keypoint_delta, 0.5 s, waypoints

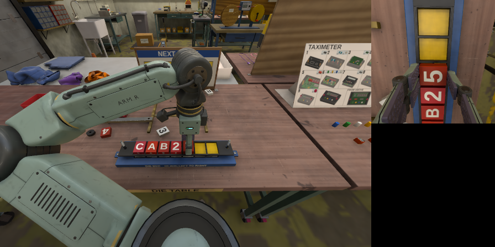R 9 351 257, 0 100 0, 2 0 -100, 45. Base. Head 0 45. Camera 420, 0 71 71, 100 0 0

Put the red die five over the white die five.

R500503501501500490500500510 B500500500
